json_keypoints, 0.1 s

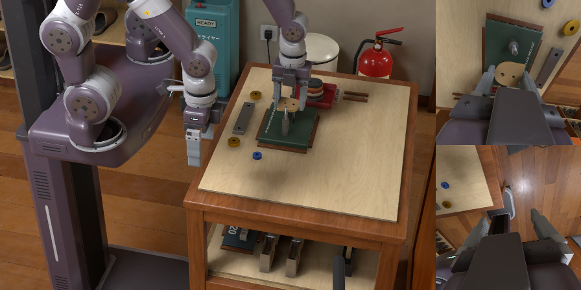R 299 -175 194, -1 0 -100, 0 -100 0, 94. L 438 196 95, 0 0 -100, -100 1 0, 57. Base. Camera 659 -1408 1162, -20 77 -60, 97 25 -1
{"right": {"points": [299.6, -174.9, 314.3, 298.9, -118.1, 194.2, 298.9, -232.1, 194.4]}, "left": {"points": [438.9, 196.0, 214.7, 399.9, 195.9, 94.9, 476.8, 195.2, 94.5]}, "base": [0.0, 0.0, 0.000]}

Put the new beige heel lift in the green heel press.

{"right": {"points": [299.5, -174.9, 314.4, 298.8, -118.1, 194.3, 298.8, -232.1, 194.5]}, "left": {"points": [438.7, 196.2, 207.6, 404.9, 196.0, 87.7, 471.7, 195.4, 87.5]}, "base": [-0.2, -0.1, 0.000]}
